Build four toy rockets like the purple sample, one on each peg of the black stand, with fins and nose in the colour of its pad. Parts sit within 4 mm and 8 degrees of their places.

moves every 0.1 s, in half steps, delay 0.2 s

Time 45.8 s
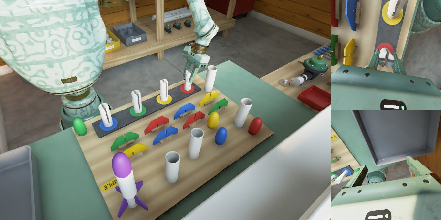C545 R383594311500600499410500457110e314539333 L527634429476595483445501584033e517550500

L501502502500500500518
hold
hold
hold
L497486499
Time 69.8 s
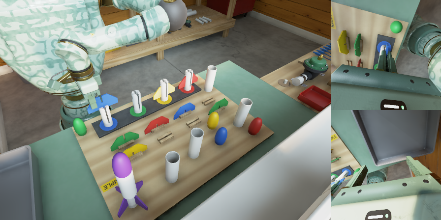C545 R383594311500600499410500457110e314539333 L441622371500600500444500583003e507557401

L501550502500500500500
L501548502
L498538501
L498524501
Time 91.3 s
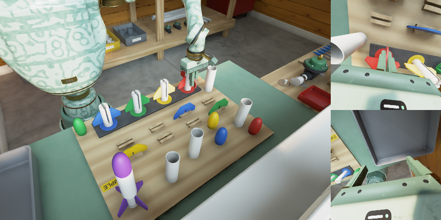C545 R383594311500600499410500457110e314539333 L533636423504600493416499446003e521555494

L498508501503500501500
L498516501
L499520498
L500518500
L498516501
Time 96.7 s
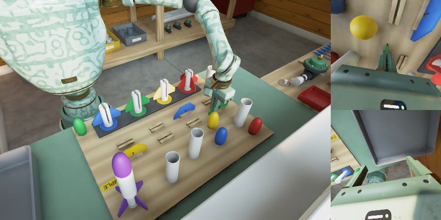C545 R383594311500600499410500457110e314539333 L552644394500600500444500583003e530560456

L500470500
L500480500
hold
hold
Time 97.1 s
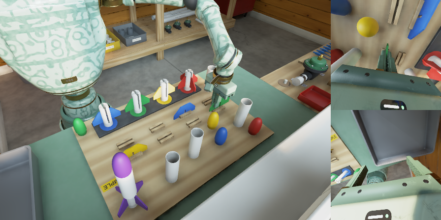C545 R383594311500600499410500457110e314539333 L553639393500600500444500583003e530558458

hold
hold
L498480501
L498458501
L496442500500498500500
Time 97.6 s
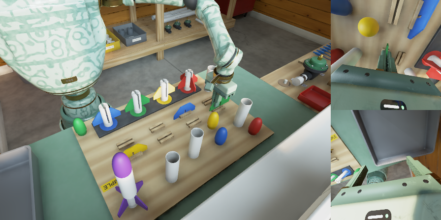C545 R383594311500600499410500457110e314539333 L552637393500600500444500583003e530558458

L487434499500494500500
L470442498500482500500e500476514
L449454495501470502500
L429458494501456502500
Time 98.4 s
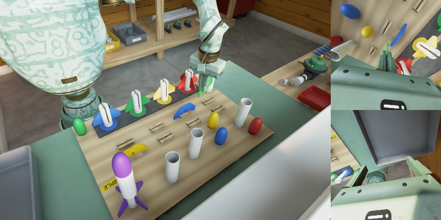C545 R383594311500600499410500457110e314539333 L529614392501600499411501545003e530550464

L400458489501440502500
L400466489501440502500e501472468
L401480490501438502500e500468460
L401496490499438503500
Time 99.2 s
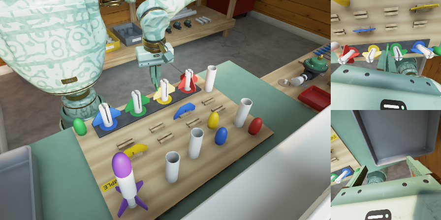C545 R383594311500600499410500457110e314539333 L489607388501600500407501463003e528540448

L456510498498474501500
L477504498501486502500
L493500500501496502500
L498500501
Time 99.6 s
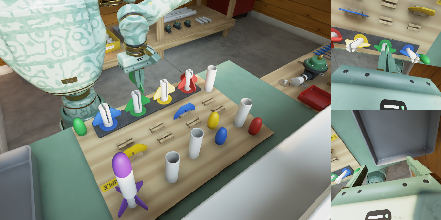C545 R383594311500600499410500457110e314539333 L479609387500600500417500444003e527538440

hold
hold
hold
L500520500
L498538501
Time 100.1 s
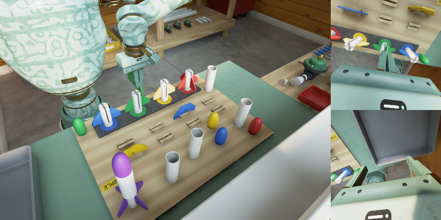C545 R383594311500600499410500457110e314539333 L479610387500600500417500444003e527538440

L498536501498502501500
L500526500
L501518502
L501516502
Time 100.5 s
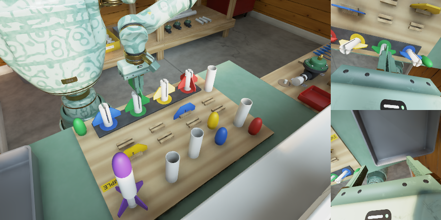C545 R383594311500600499410500457110e314539333 L479618387499600500416499445003e527543438

L498520501
L500526500
L500528500
L499526503
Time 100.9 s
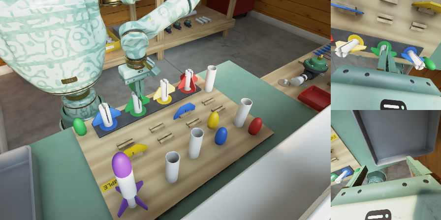C545 R383594311500600499410500457110e314539333 L479622387499600500416499445003e527545437

L499532503
L498542501
L498548501
L501546502
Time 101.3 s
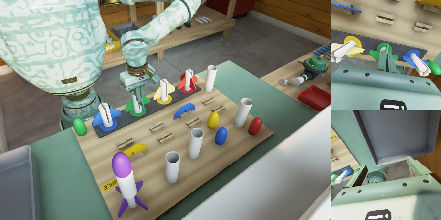C545 R383594311500600499410500457110e314539333 L479630387499600500416499445003e527550436

L501534502
L500522500
L500510500
hold
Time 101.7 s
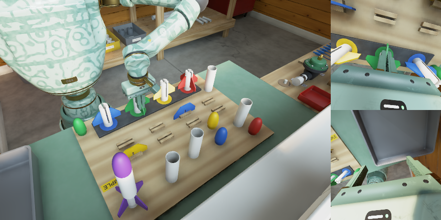C545 R383594311500600499410500457110e314539333 L479637387499600500416499445003e527554435

hold
hold
L499508503499500498500
L499508503499500498518
hold
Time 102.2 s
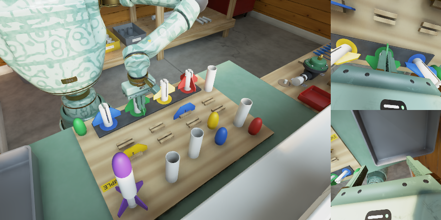C545 R383594312500600499410500457110e314539333 L479637387500600500416500445003e527554434

hold
hold
L500494500
L500476500
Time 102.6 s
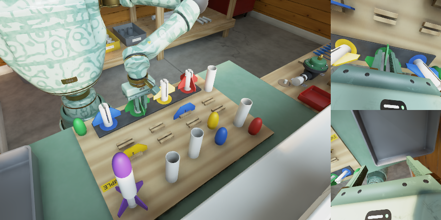C545 R383594311500600499410500457110e314539333 L479638387500600500416500445021e527555434

L500452500
L499430498
L499420498500502500500
L497432492500508500500
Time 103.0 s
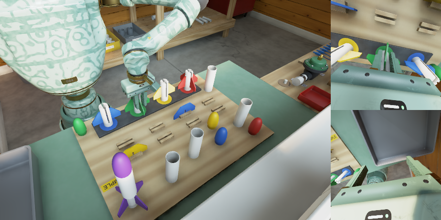C545 R383594311500600499410500457110e314539333 L479631387500600499416500445021e527549436

L496456483503514501500
L494482468503526501500
L492502455500540500500
L488516441500552500500
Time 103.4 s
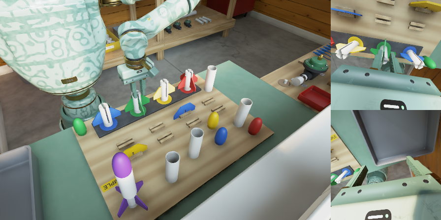C545 R383594311500600499410500457110e314539333 L478618385500600500412500452021e526544434

L487522432500560500500
L485522426498566501500
L485524426498566501500
L485524426497566499500
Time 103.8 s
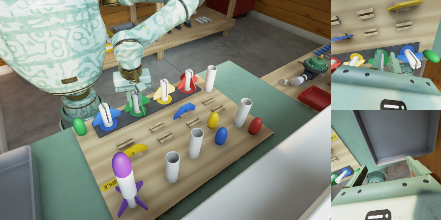C545 R383594311500600499410500457110e314539333 L476622371500600501400500492021e521548421

L487524425497566499500
L487524425497566499500
L488524427497566499500
L489522431497562499500
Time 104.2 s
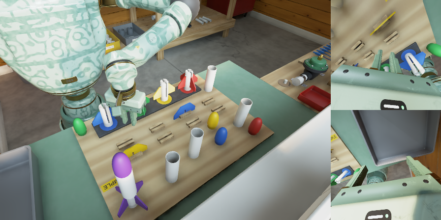C545 R383594311500600499410500457110e314539333 L472627355500600501409499541021e514556409

L489520438497556499500
L490514452499544498500
L494510466499530498500
L498506482498514501500
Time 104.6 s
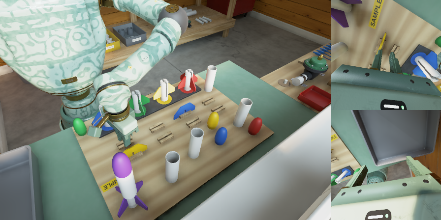C545 R383594311500600499410500457110e314539333 L469632340500600501436499577021e505562400

L500502496498504501500
hold
hold
L501524502e496508498
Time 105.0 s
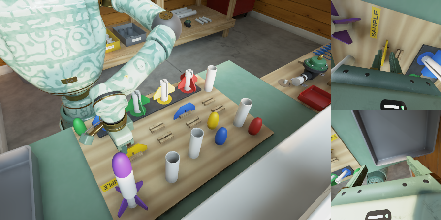C545 R383594311500600499410500457110e314539333 L469633337500600500444500583021e503563399

L501550502499502498500
L499554503
L499542503500500500500
L499524503
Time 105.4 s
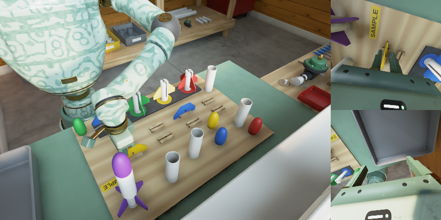C545 R383594311500600499410500457110e314539333 L469640337500600500444500583021e502567398

hold
hold
L500498500
L500498500500500500479
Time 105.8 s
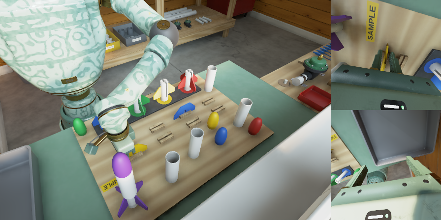C545 R383594311500600499410500457110e314539333 L469645337500600500444500583021e501569398

hold
hold
hold
L500498500
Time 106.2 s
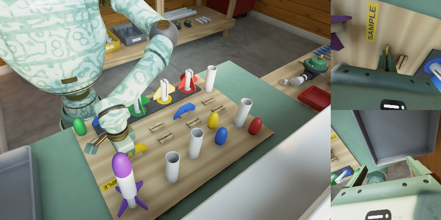C545 R383594311500600499410500457110e314539333 L469645337500600500444500583003e501569398

L500488500
L498478501
L501470502
L501470502
L500482500
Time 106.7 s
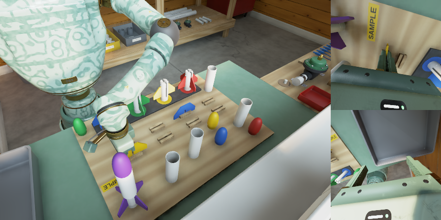C545 R383594311500600499410500457110e314539333 L469641337500600500444500583003e502567399

L500494500
hold
hold
L500478500
L501458502
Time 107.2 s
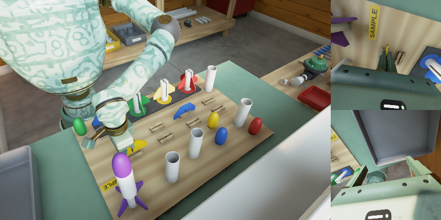C545 R383594311500600499410500457110e314539333 L469638337500600500444500583003e503566399

L502444506500498500500
L505440511500492500500
L513450527500482500500
L523464547501470502500
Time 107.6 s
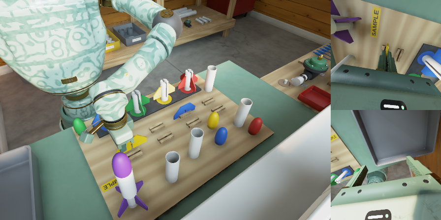C545 R383594311500600499410500457110e314539333 L469629337500600500443500582003e505559400

L534472566501458502500
L542474583503448501500
L545476592503442501500
L547474594502440499500
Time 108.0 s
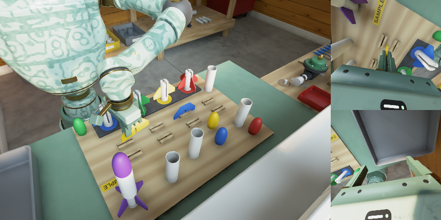C545 R383594311500600499410500457110e314539333 L475621349500600499424501565003e516552411

L548474595502440499500
L548474595503438501500
L549474594501438502500
L548476593503440501500
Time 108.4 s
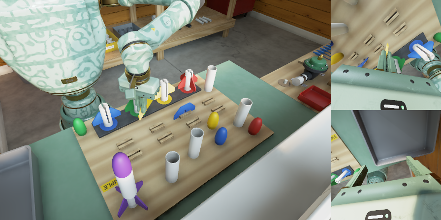C545 R383594311500600499410500457110e314539333 L486615369500600499403501524003e526546432

L548480595503440501500
L547484594502440499500
L544490586502444499500
L537494576503450501500
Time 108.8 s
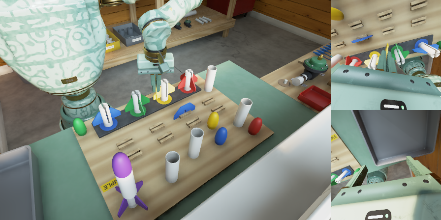C545 R383594311500600499410500457110e314539333 L497611389500600499402500479003e530546457

L531496559503462501500
L522498541502474499500
L511500521502486499500
L503500508
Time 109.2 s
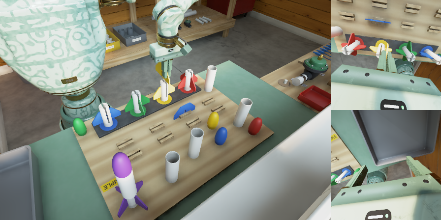C545 R383594311500600499410500457110e314539333 L505609404500600500415500448003e528550474

hold
hold
L501518502
L501538502
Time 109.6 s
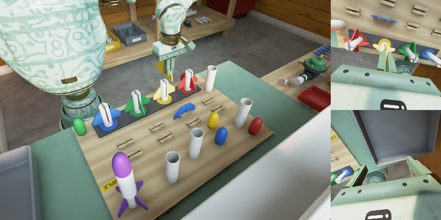C545 R383594311500600499410500457110e314539333 L506609406500600500417500445003e528550474

L500538500
L500526500
L501518502
L501516502
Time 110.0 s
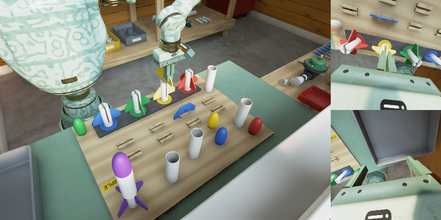C545 R383594311500600499410500457110e314539333 L506617405500600500417500445003e528551474

L500520500
L500526500
L498526501
L498526501
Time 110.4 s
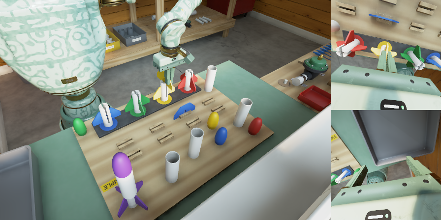C545 R383594311500600499410500457110e314539333 L506622405500600500417500445003e528552473

L498534501
L501542502e502502489
L501546502e503502486
L500544500
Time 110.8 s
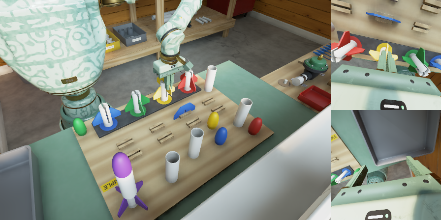C545 R383594311500600499410500457110e314539333 L506630406500600501417500445003e529553471

L499534503
L499522503
hold
hold
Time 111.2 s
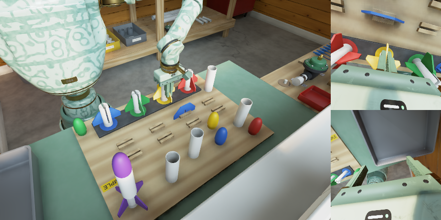C545 R383594311500600499410500457110e314539333 L506637405500600500417500445003e529554468

hold
hold
hold
hold
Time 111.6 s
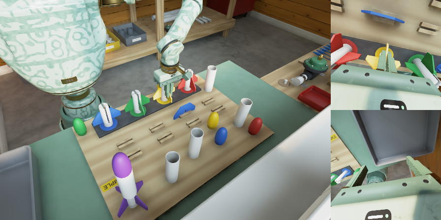C545 R383594311500600499410500457110e314539333 L506637405500600500417500445003e529554468

hold
hold
hold
L501508502500500500518
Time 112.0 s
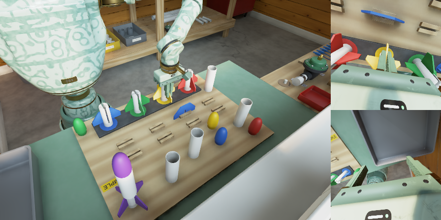C545 R383594311500600499410500457110e314539333 L506637405500600500417500445003e529554468

hold
L500506500
hold
L498492501
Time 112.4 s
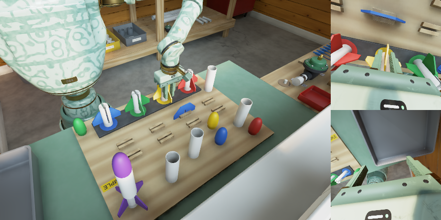C545 R384594311500600499410500457110e314539333 L506638406500600500417500445021e529555468

L498472501
L500452500
L500432500
L499422498500502500500
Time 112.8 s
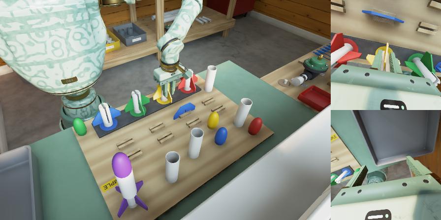C545 R383594311500600499410500457110e314539333 L506633406500600500417500445021e529554470

L502438496500508500500
L505460492501518502500
L507484488501530502500
L508502483500542500500
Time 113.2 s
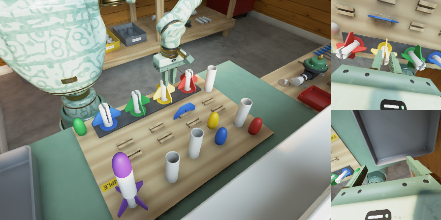C545 R383594311500600499410500457110e314539333 L507619405500600500413500451021e528551473

L512514478500554500500
L515520476500562500500
L517522475500564500500e505496471
L516522473497566499500e503496472
